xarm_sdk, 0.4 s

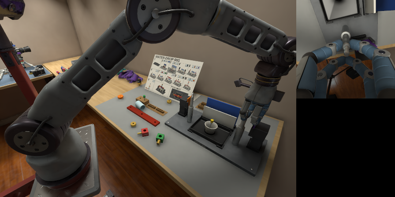R 981 -173 938, 1 0 -100, 98 20 1, 8, tips 19 -11 145, 18 14 146, -18 4 146, -18 -6 146. Base. Camera 489 -401 1291, 30 80 -52, 92 -38 -6
arm.set_servo_cartesian([981.1, -172.8, 938.2, 179.2, 0.3, 101.5])
arm.set_gripper_position(57)
arm.move_thumb(18.5, -10.8, 145.5)
arm.move_index(18.4, 13.6, 145.6)
arm.move_middle(-18.4, 4.1, 146.0)
arm.move_ring(-18.4, -5.5, 145.5)
base.move(0.0, 0.0, 0.0)

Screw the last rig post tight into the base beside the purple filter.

arm.set_servo_cartesian([965.0, -166.9, 938.9, 179.6, -0.5, 45.1])
arm.set_gripper_position(0)
arm.move_thumb(18.6, 9.6, 134.2)
arm.move_index(18.4, -16.0, 129.0)
arm.move_middle(-18.4, -26.4, 125.2)
arm.move_ring(-18.4, 22.8, 127.3)
